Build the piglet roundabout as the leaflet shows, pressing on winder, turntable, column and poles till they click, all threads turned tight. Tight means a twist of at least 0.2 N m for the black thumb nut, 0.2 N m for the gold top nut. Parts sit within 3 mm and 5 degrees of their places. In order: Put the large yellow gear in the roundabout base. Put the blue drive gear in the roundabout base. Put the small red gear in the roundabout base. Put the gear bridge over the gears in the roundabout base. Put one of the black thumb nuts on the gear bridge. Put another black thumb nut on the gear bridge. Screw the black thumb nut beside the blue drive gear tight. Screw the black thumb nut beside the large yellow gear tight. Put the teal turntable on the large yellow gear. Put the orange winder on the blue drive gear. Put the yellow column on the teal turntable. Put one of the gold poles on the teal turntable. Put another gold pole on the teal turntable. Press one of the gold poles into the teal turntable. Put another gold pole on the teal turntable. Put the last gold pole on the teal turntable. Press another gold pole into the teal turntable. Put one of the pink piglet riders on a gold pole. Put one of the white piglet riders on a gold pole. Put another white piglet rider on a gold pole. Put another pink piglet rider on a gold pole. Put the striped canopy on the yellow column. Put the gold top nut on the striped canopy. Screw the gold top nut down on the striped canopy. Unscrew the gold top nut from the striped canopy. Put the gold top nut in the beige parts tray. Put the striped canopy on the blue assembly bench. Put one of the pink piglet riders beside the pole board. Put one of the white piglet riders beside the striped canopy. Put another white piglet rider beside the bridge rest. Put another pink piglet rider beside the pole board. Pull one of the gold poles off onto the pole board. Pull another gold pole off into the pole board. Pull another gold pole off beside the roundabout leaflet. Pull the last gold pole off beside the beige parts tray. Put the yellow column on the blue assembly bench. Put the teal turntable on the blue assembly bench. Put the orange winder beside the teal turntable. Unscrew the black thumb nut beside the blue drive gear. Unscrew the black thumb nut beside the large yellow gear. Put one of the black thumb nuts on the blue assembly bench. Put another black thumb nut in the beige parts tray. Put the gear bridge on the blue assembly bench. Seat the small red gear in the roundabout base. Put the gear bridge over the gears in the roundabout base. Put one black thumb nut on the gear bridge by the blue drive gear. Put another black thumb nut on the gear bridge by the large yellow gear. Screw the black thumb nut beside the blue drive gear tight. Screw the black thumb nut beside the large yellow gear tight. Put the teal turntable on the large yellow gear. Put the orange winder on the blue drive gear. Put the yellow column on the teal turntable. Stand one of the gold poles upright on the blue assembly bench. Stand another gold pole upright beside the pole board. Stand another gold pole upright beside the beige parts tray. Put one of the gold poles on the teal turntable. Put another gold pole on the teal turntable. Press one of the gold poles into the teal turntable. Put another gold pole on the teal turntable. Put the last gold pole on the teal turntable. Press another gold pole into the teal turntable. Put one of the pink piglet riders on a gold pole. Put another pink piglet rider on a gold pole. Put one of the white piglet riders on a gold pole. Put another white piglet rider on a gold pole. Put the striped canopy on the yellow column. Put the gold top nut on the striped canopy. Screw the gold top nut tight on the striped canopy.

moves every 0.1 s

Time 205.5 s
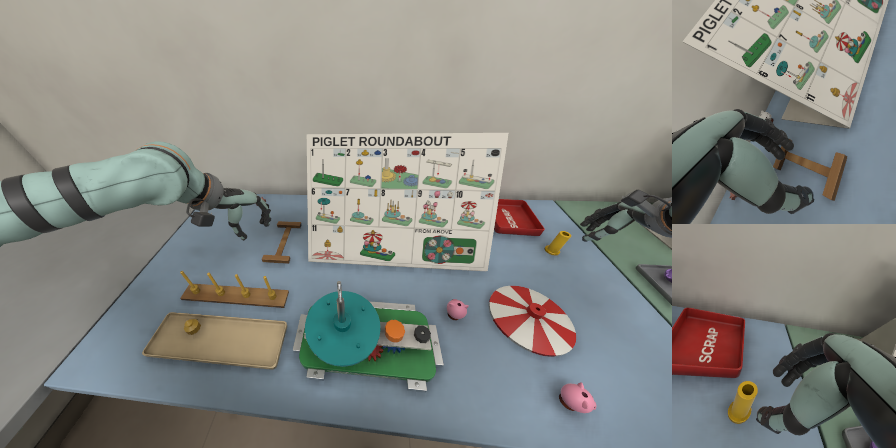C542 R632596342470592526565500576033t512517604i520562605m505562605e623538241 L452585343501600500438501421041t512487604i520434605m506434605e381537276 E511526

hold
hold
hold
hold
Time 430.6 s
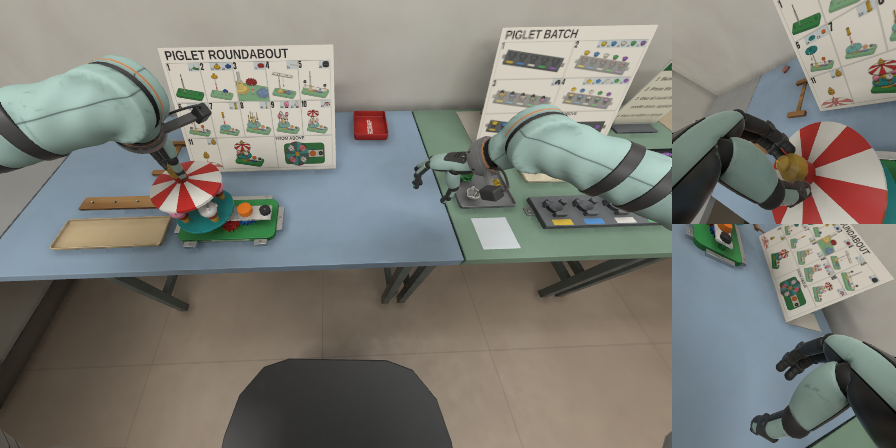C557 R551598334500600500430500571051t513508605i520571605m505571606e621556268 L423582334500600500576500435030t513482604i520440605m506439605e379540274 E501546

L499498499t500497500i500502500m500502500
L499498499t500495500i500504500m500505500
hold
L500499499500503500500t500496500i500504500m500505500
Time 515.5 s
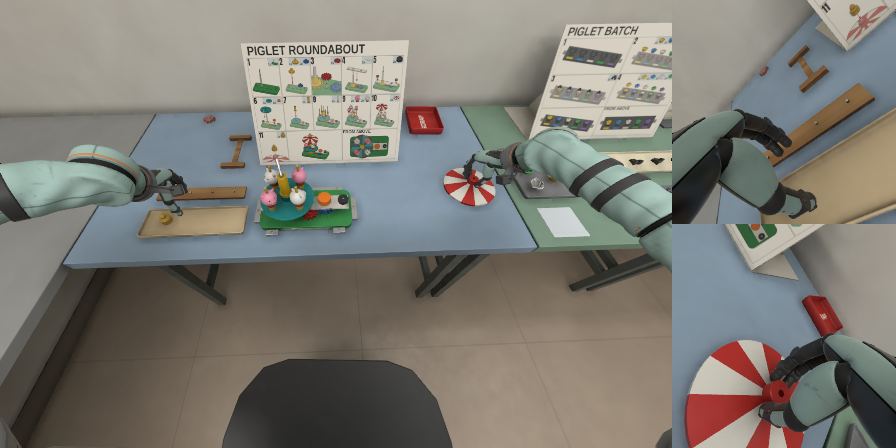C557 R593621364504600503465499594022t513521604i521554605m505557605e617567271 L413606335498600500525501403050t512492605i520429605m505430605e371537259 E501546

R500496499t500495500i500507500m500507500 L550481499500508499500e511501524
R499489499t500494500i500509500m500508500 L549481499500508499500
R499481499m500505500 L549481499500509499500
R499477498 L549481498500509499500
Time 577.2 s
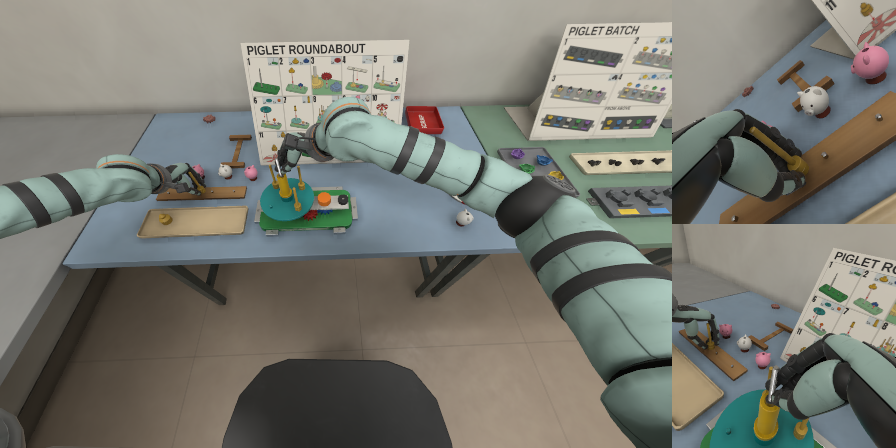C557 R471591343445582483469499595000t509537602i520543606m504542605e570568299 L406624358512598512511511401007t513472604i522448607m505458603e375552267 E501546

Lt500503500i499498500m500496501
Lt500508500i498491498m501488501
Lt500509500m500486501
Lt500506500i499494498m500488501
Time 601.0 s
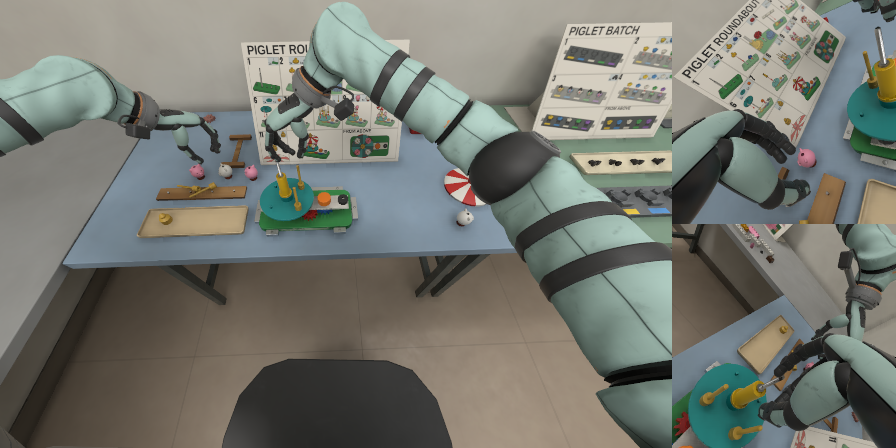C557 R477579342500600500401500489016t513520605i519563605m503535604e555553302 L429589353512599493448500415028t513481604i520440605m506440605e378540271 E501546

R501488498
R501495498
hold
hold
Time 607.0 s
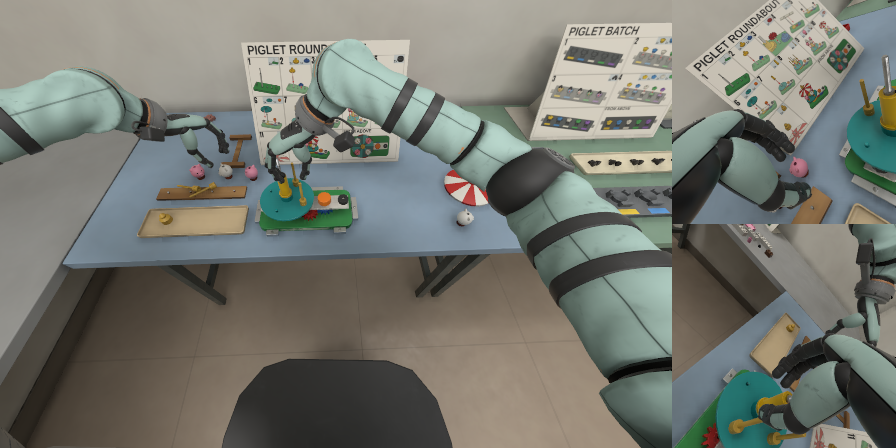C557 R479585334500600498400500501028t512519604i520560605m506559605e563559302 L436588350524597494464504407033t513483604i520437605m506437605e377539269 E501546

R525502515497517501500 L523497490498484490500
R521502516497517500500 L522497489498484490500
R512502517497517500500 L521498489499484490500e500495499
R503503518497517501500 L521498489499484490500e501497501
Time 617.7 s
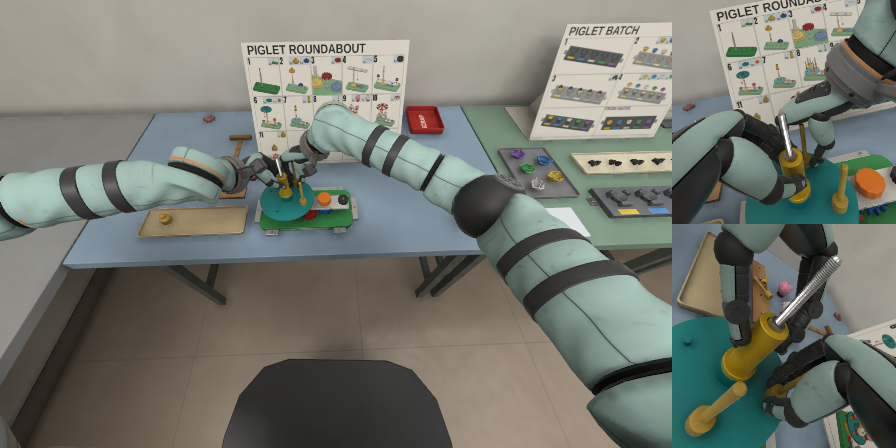C557 R474611353495600492416500554007t513527604i521545605m506548605e554568299 L469599342556582513523500403015t513475604i520447605m505447606e384553279 E501546

hold
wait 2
L501499498t503482494i498511496m500511495
R501498498 L501500498t504475490i498515494m500514493
R501497498 L502501498
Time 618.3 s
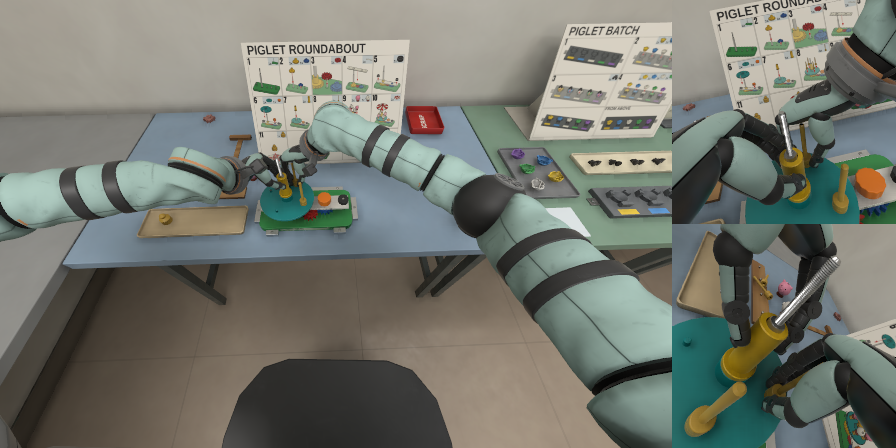C557 R474611353495600492416500555007t513527604i521545606m507548605e554568299 L469599342556582513523500403014t513474604i520447605m506447606e384553279 E501546

R501496499 L502502498
R501495499
R502494499 L503502498t504475490
R502494499
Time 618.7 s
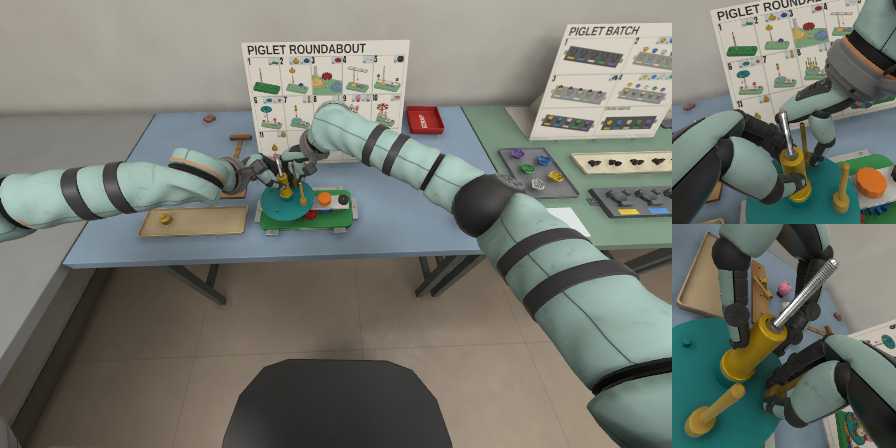C557 R474611353495599491416500554007t513527604i521545606m507548605e554568299 L469599342556582514523500403014t513474604i521448605m507447605e385553279 E501546

R501494499
R501494498
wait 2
L503503498
R501494498
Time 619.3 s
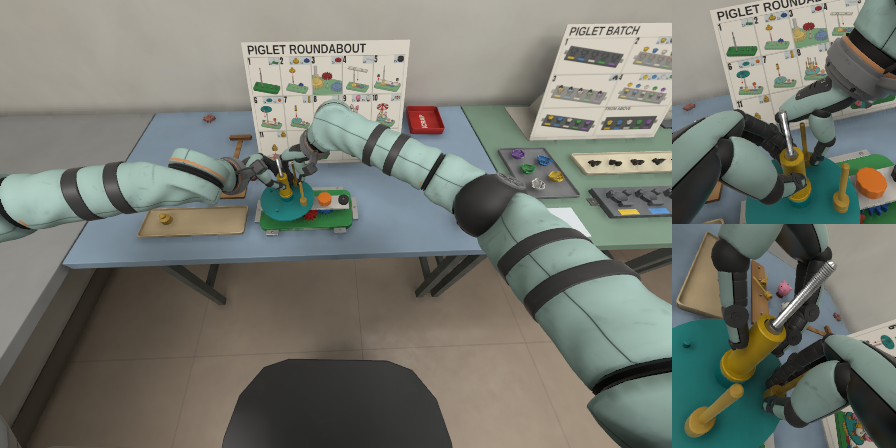C557 R474610353495600492416500554007t513527604i521545606m507548605e555568299 L469599342556582514523500403014t513474604i521448605m507447605e385553279 E501546

R501493499 L503504498t505475490i496515495m497514494
R501492499 Le503501503
R502491498
R502491498 L503505498
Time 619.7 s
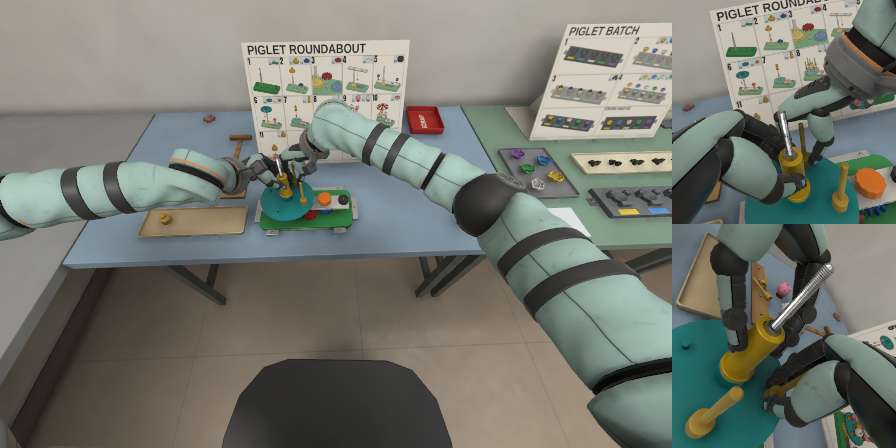C557 R474610353495600492416500554007t513527604i521545606m507549606e555567299 L470599342556582514523501403014t513474604i520448605m505447605e385552279 E501546

R501491499m497486492
hold
hold
hold
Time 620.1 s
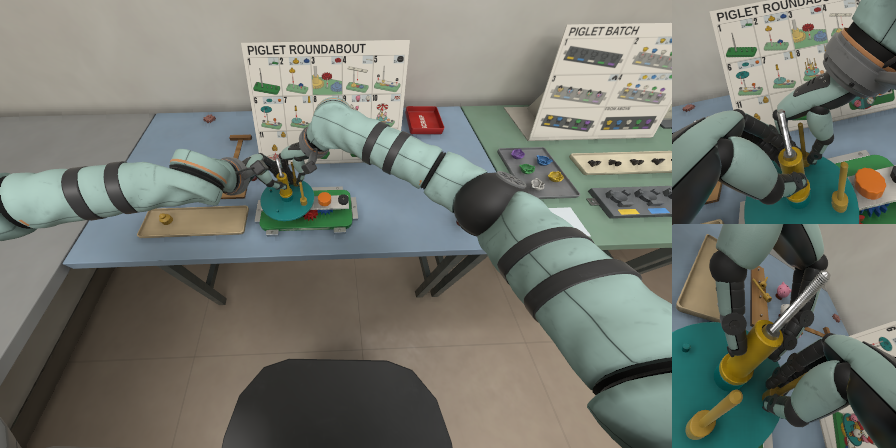C557 R474609353495600492416500554006t513528604i520545606m505549606e555567300 L470600342556582514523501403014t514474604i520448605m505447605e385553280 E501546

Rt503525489i496486494m499483491
hold
Rt502520493i498490496m500487494
R502496499t501507498i500496498m501496498
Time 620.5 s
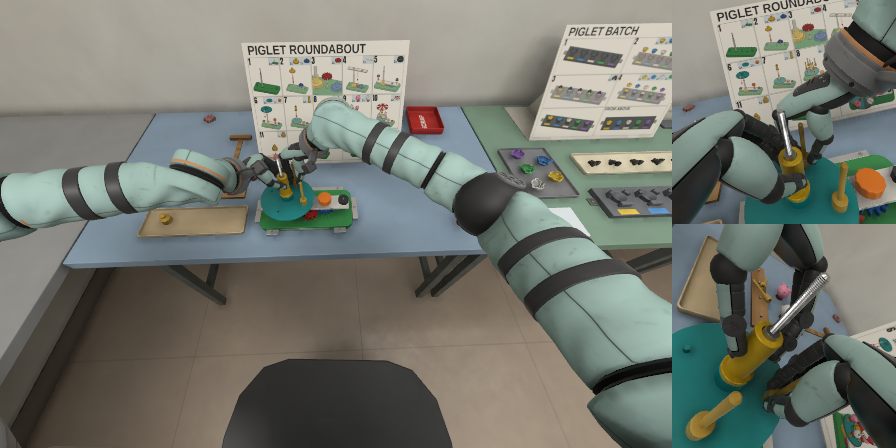C557 R474609353495599492416500554006t513527604i519545606m504547606e554567300 L470600342556582514523501403014t514474604i520448605m505447605e385553280 E501546

R502498499t501500500i501500500m501502500
Rt500499500i500502500m500502500
Rt500499500i500502500m500502500
R501499499t500498499i500502499m500502499 L502504499
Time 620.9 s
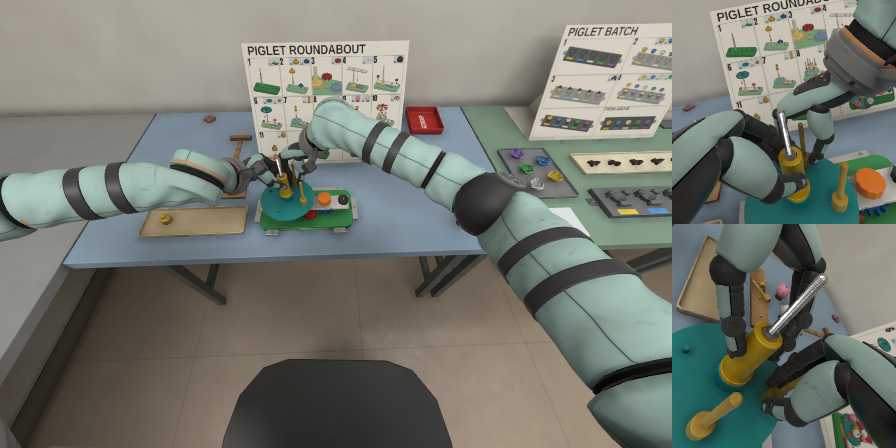C557 R474609353494600492416500554011t513526604i520547606m505551606e554567300 L469600342556582514523501403014t514474604i520448606m505447605e385553280 E501546

R501500499t500495499i500507499m500505499 L501502499
R502502499t500495500i500511499m500507499 L501501499
R503503499t500497500i499511499 L501500499
R502503499t500500501i500505500m500502500
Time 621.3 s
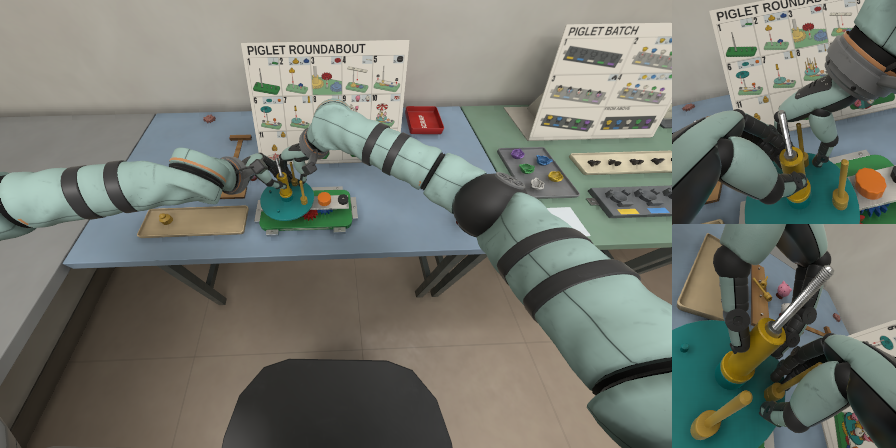C557 R474610353495599491416500554023t513521604i520557605m505557605e554568300 L469599342556582513523500403014t514474604i519448606m505447606e384552280 E501546

R502503499i500500501
Lt503475489i498515494
hold
hold
Rm501499500
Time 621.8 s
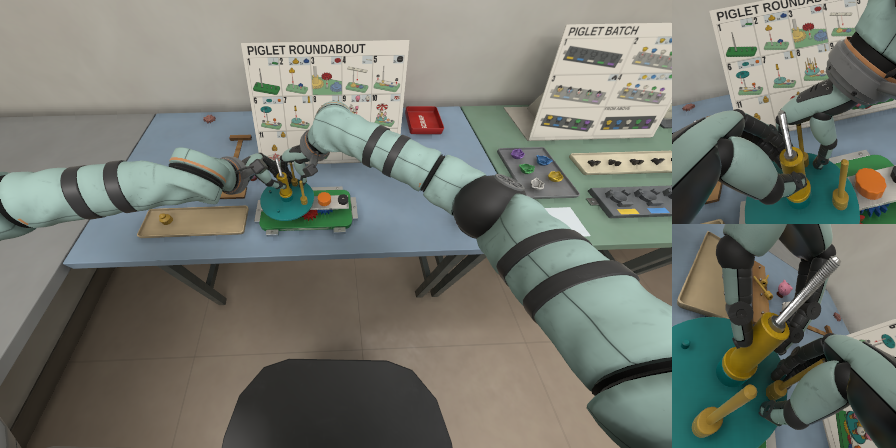C557 R474611353494599492416500554022t513522605i520557606m505557605e554568299 L469599342556582514523500403014t513474604i520448605m505447606e384552280 E501546

Rt500503500i500496500m500497500
R500499499499500500500t500506500i500493500m500495500
R499499500
R499499500t500505499i500493499m500495500
Rt500503499i500493499m500496500
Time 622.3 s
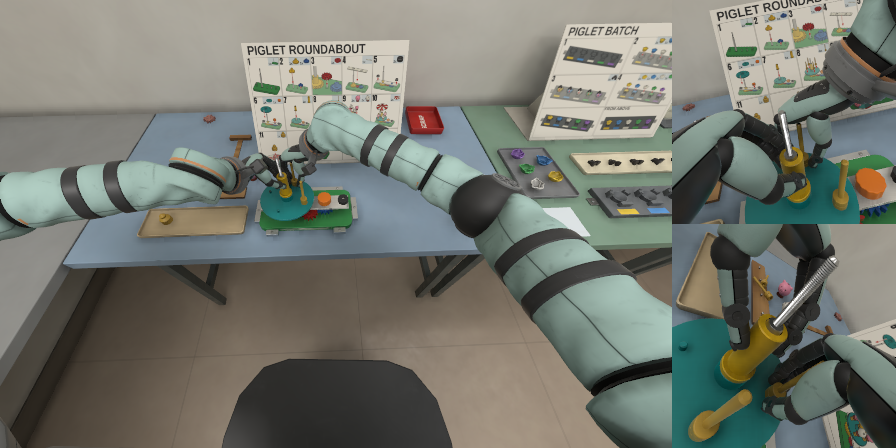C557 R474611354494599491416500554012t513527605i520550606m505553605e553568300 L469599342556582514523500403014t513474604i520448605m505447606e385552280 E501546

Rt500501500i500495500m500495501
Ri499499500m500495500
Ri499498499m500500499
Rt501516495i498492497m500495497
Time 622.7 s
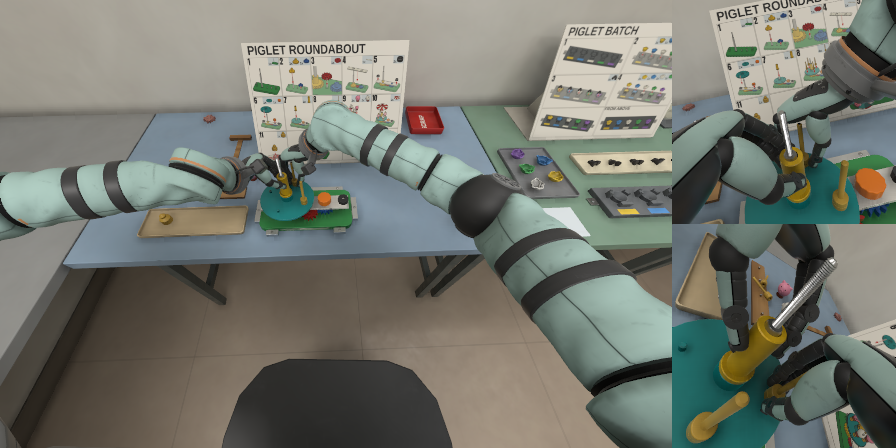C557 R473611354494599491416500554011t513525605i520548606m505549605e553568299 L469599342556582513523500403014t513474604i520448605m505447606e384552280 E501546

Rt503529487i497485494m499489494
Rt505536480i496481491m499485492
Rm499485492
Ri495481491m499484492
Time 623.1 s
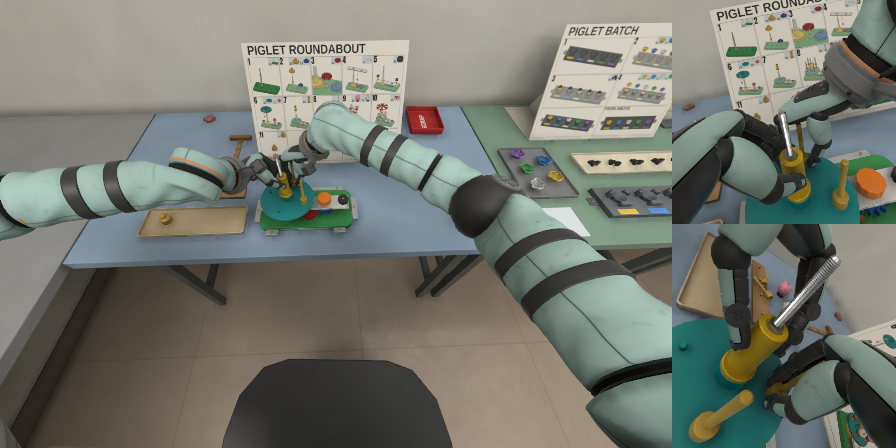C557 R474611353494599491416500554007t513529604i519547606m505549604e553568299 L469599342556582514523500403014t513474604i520448605m505447606e384552280 E501546

Lt502476490
Rt504534481
hold
hold
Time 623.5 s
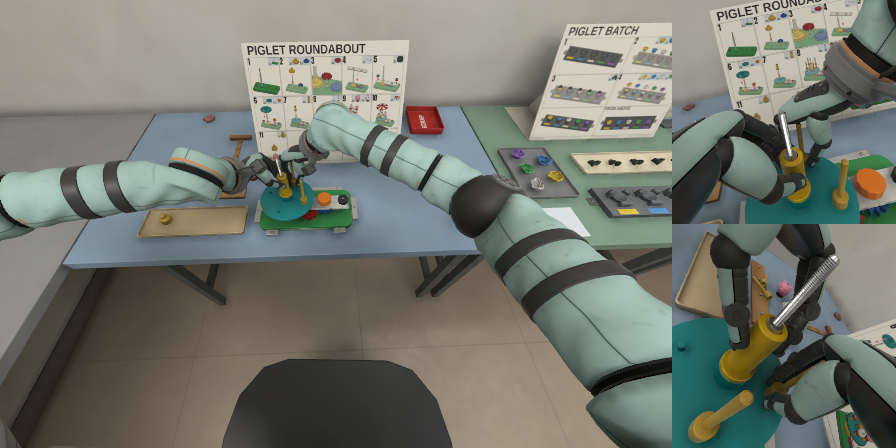C557 R474611354494599491416500555007t513529604i521547606m507550605e553568299 L469599342556582514523500403014t513474604i520448605m505447606e384552280 E501546

hold
R501499498
hold
R501499497
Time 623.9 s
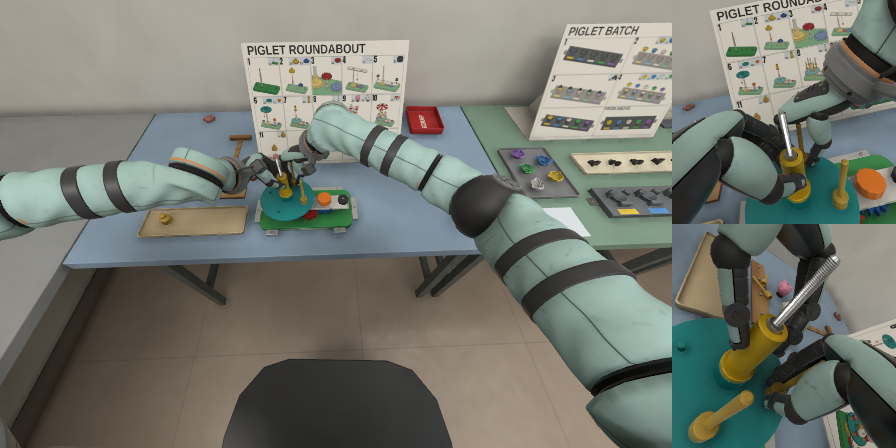C557 R474611354494599491416500555007t513529604i521546606m507550605e553568299 L469599342556582514523500403014t513474604i520448605m505447606e384552280 E501546

hold
hold
L501501499t503472487i497517493m500516492
R501498498 L501502499t504468484i497520491m500518491
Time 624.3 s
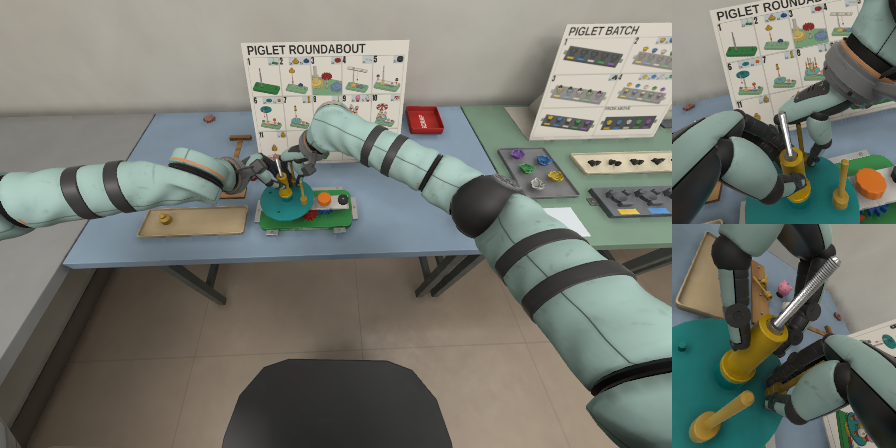C557 R474611353494599491416500555007t513529604i521546606m507550605e553568299 L469599342556582514523500403014t513474604i519448605m505447606e384552280 E501546

R501497498 L502503499t504467483
R501496498t505534481m497482490 L502504499m497517492
R502494499 Lm495515493
R502493499t507534481i495483492e499494502 L503504499
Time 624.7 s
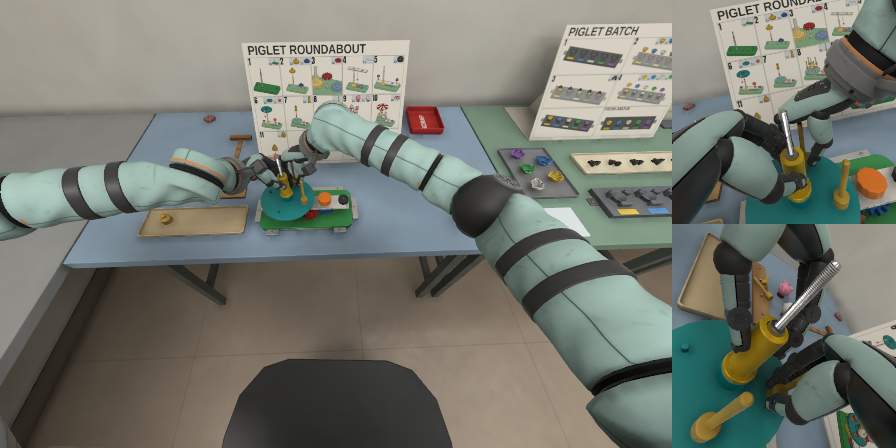C557 R474611353495599491416500554006t511529604i520545605m507550605e554568300 L469600342556582514523500403013t513474604i521448605m507447605e385553280 E501546

R501493500 Lm498517491
R501493500
Ri495486492
Lm495515493
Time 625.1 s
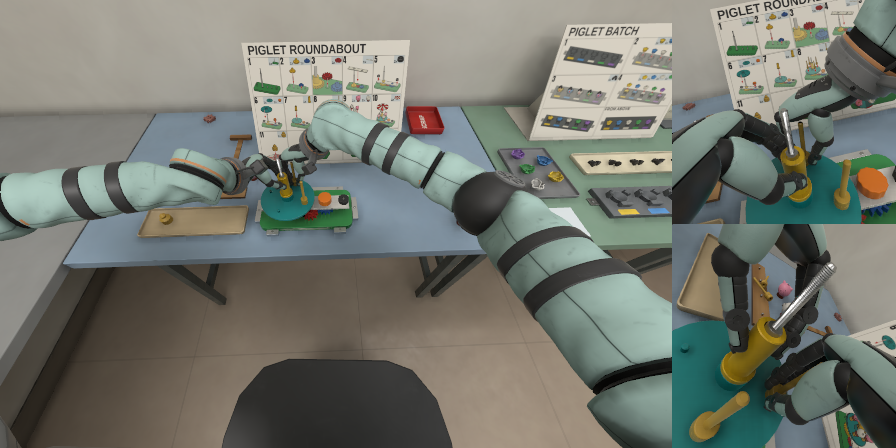C557 R474610353495599491416500554005t512529604i521543605m507550605e554567300 L469600342556582514523500403013t514474604i521449605m509448605e385553280 E501546

hold
hold
Lt505466482m497517492
R501493499 L502505499
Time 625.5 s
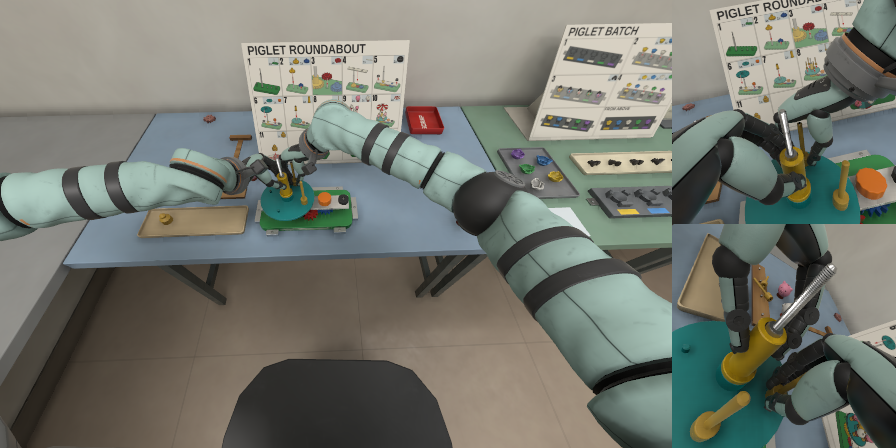C557 R474610353494599491416500554006t512529604i520544605m506550605e554567300 L469600342556582514523500403013t513474604i521449605m507448605e385553280 E501546

hold
R501492499 L503505499
R502491499
Rt508534481m498481489
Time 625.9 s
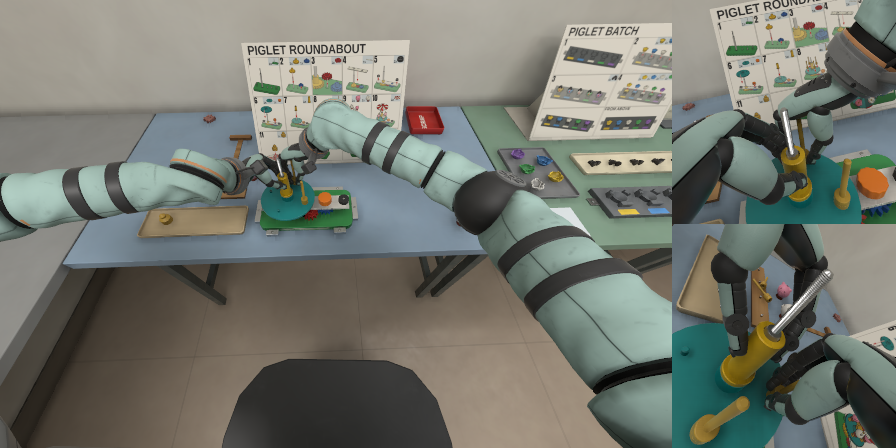C557 R474609353494599491416500554000t515535603i519539603m506549605e554566300 L469600342556582514523500403013t514474604i522449605m509448605e385553280 E501546

R502496499t503529483i497488494m498482491 L503505498
R501499499t505523486i496485493m499490495
Rt500492505i501502502m501505504
Rt500495504i501501501m501502504
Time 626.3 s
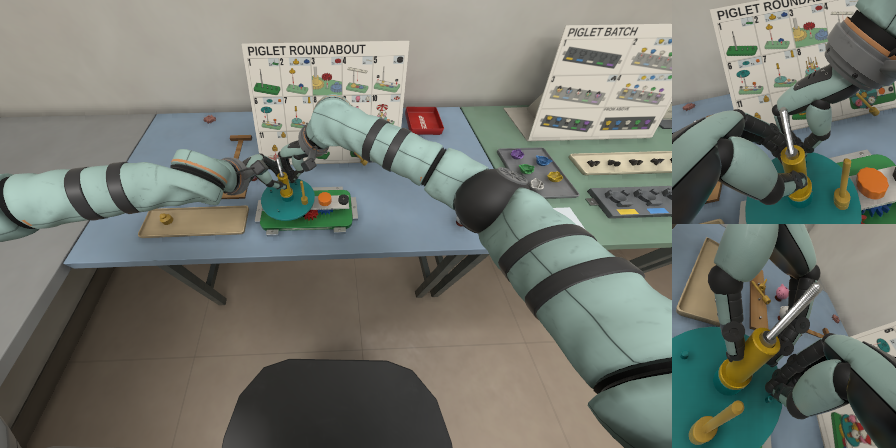C557 R474608353494599491416500554000t513540601i520541605m504541602e554566301 L469600343556582514523501403013t514474604i522448605m509448605e385553280 E501546

Rm501501503
Rt501509497i498493498m500497499
Rt503521490i496487495m499491494
Rt501513495i497491497m500495497 Lt505466482
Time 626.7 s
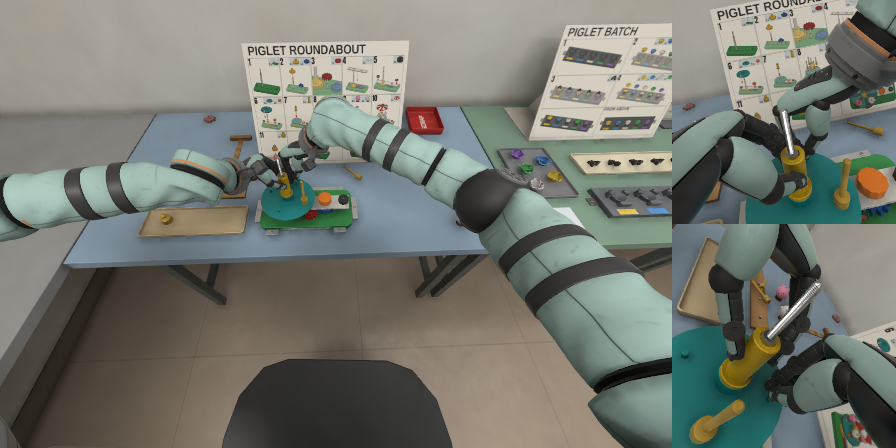C557 R474608353495599491416500554000t513540603i521541605m504541604e554566301 L469600343556582514523501403013t514474604i522448605m509448605e385553280 E501546

Rt500503499i498497499m501499500
Rt500496502i498501500m502502502 L501499500500500500500
Rt499496501i499500500
Ri500499500m500502501
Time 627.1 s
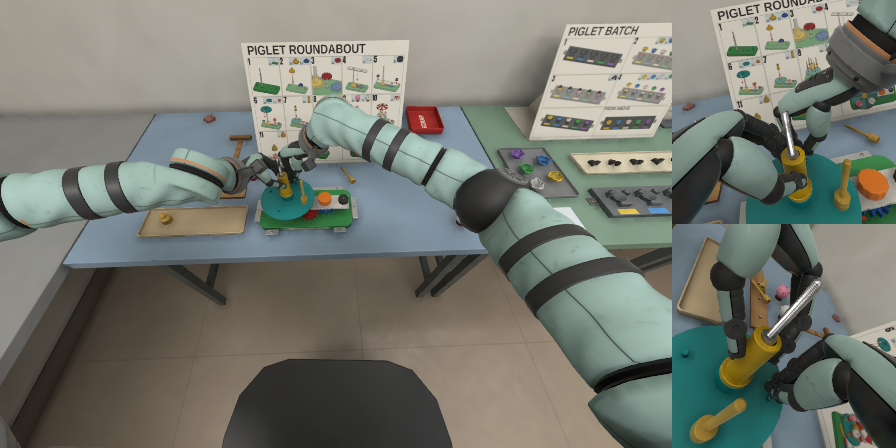C557 R474608353494599491416500554000t513541603i520541605m505540604e554566300 L469600343556582514523501403013t514474604i521449605m509448605e384553280 E501546

Ri501500500
Rt498498500
hold
Rt498497500m500502501 Lt506466482
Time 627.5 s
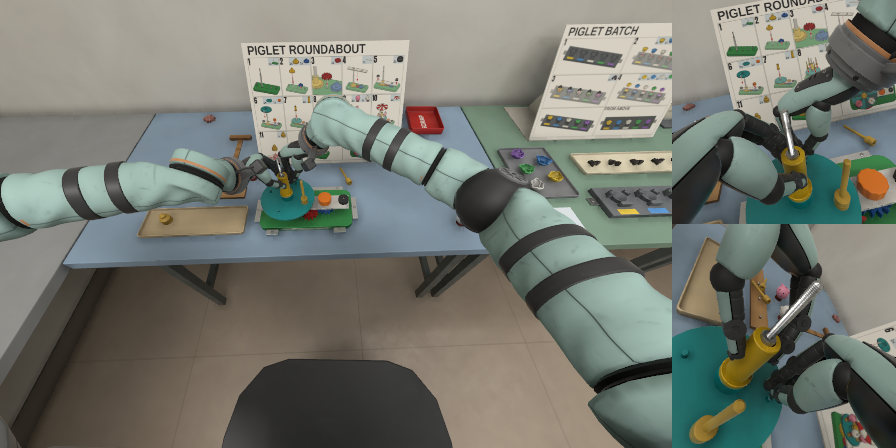C557 R474608353495599491416500554000t513541602i522542606m505540604e554566300 L469600343556582514523501403013t514474604i521448605m509448605e384553280 E501546

hold
Rt498497500
R502495499t498497500i501500500m499503501 Lt504476490i496513495m496512494
R503484500t498491501i501505501m499508502 L502498499t501494498i499503499m499503499
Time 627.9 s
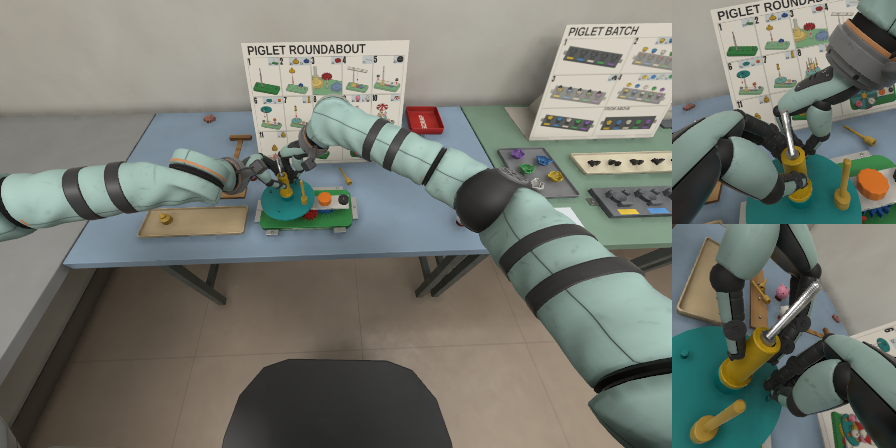C557 R474607353495599491416500554000t513540601i522542605m504540604e554566300 L469600343556582514523501403013t514474604i521448605m508448605e385553280 E501546

R505476502498502502500t498483502i502513502m499515503 Lt500501500i500499500m501499500
R510482502495507506500t498479502i500517501m500518502 L501497499t500501500i501499500m501498500
R514491502493511509500 Lt500501500i501498500m501498500
R516497502492511510500t500492501m501506500 L502496499t500501500i500498500m501497500
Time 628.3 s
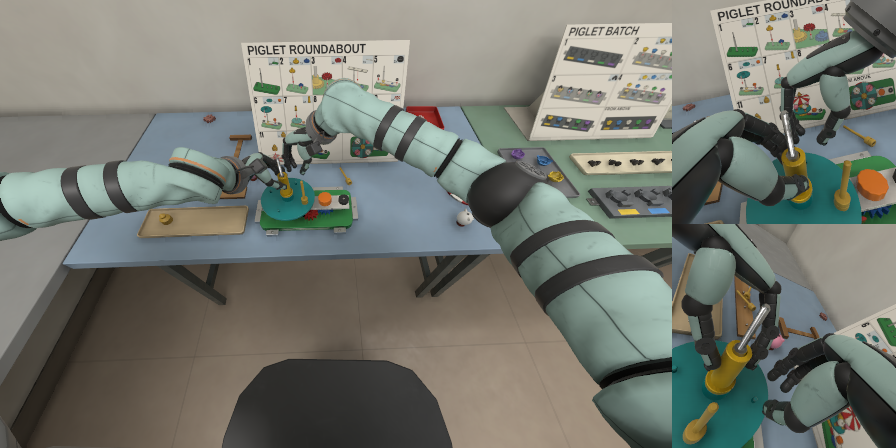C557 R477601354486598485422498562022t511522603i523556607m504557606e560564301 L469599342556582514523500403018t514477604i522446605m509446605e385553280 E501546

R516499502491511510500i499502499 Lt500503500i500496500m500495500
R515499502491512511500t501500501m501500500 Lt499503500i499497500m498495500
R515499501492512511500i499500499 Lt499502500i499498500m497498500
R515499500492512510500i499500500 Lm497500500
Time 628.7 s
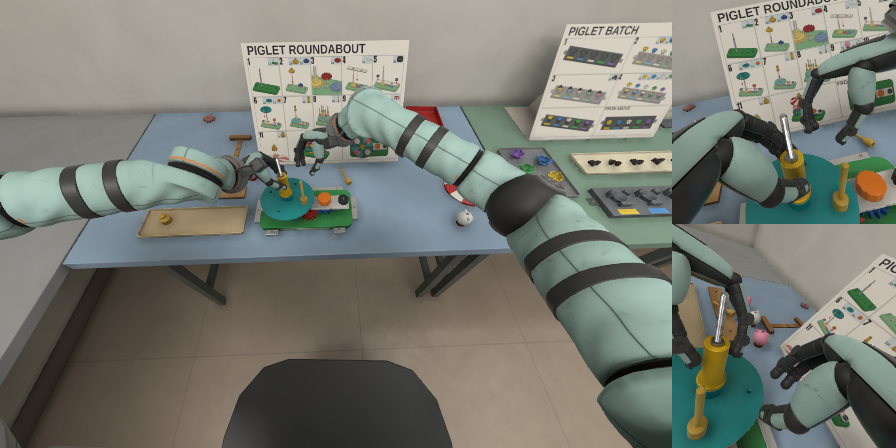C557 R483600355467592477435495576026t512520604i522558606m505559606e568568299 L469599342556582514523501403025t513480604i521443605m507441605e384552280 E501546

R515500500492512511500t501501500i498499499m501499499
R514500499492511511500 Lt500499500m499501500
R512499497493511511500i499499500
R511499496494512512500
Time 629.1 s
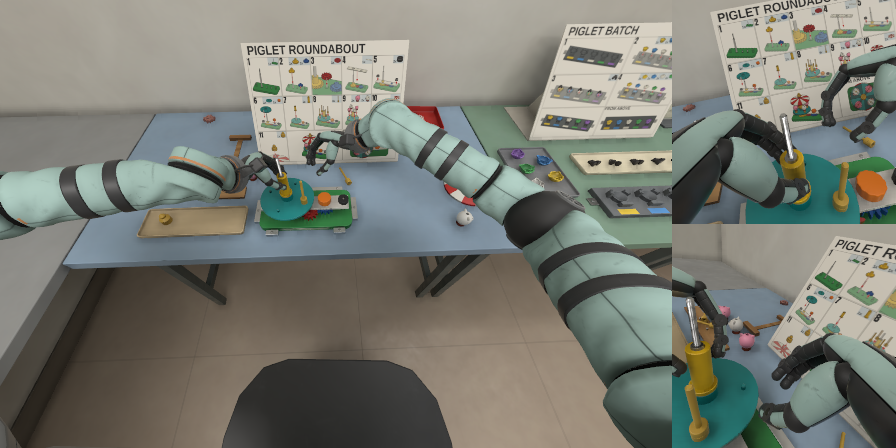C557 R488600355448582475450495587025t512520604i520557605m506558605e576573295 L469599342556582514523500403024t513479604i521443605m506442605e384552280 E501546

R510500495494512513500
R509500493495512513500
R508500491496511512500
R506500490496511513500
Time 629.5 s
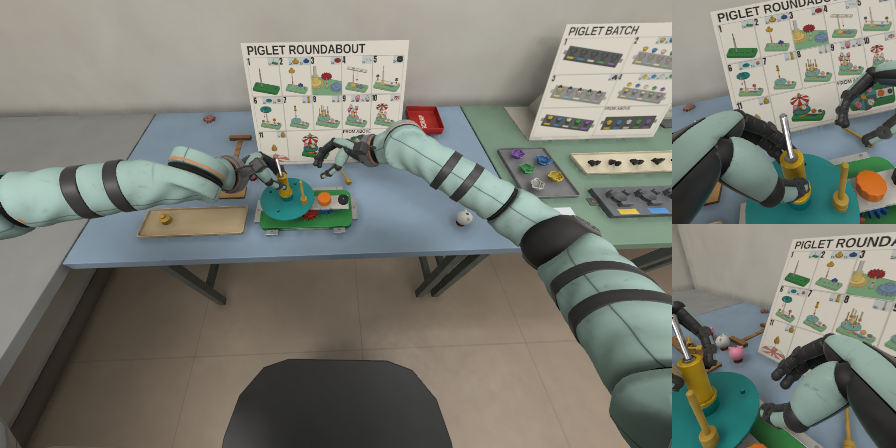C557 R491600353430568480468494595025t512520604i520557606m506558605e584580289 L469599342556582514523500403024t513479604i521443605m506442605e384552280 E501546

R505500488496511513500
R504500487497512513500
R502500486499512514500
R501501484499511514500
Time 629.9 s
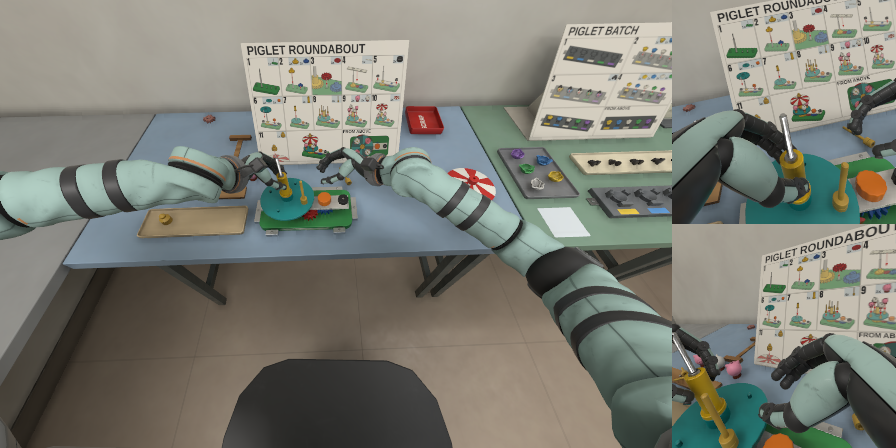C557 R492600348415552492487494599025t512520604i520557606m506558605e588591280 L469599342556582514523500403024t513479604i521443605m506442605e384552280 E501546

R500500484499511514500
R500500484500512514500
R500501484500512513500
R500501484499512513500
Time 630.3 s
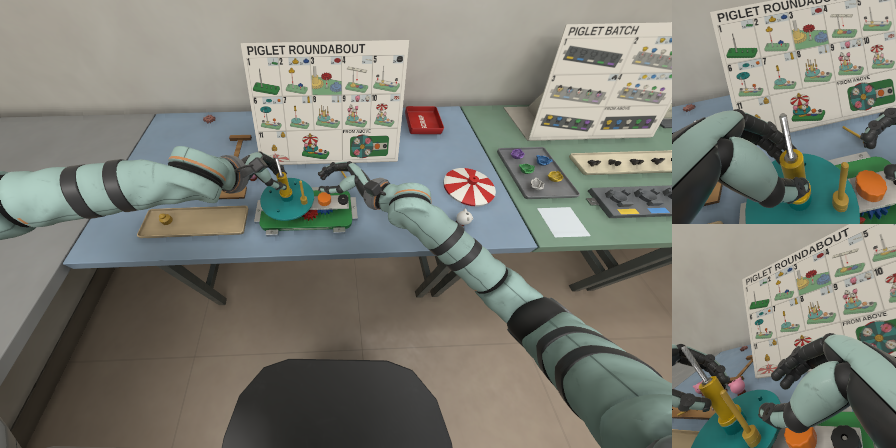C557 R492600342406533508506494600025t512520604i520557606m506558605e583608265 L469599343556582514523500403024t513479604i521443605m506442605e384552280 E501546

R500500485499512514500
R499501485500512514500
R497501486500511513500
R492500492499508509500
